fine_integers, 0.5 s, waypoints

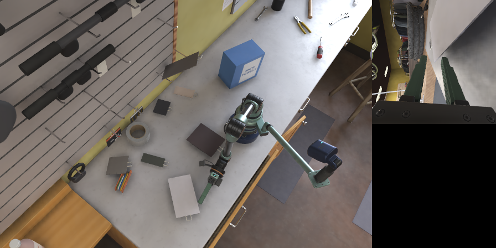R 340 332 46, 69 67 -27, -19 -19 -96, 27. Camera 598 712 1448, -18 -48 -86, -96 26 6
34050,33202,4628,-17306,7251,-5585,2710

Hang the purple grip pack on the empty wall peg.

36533,35646,3793,-17322,7256,-5572,10
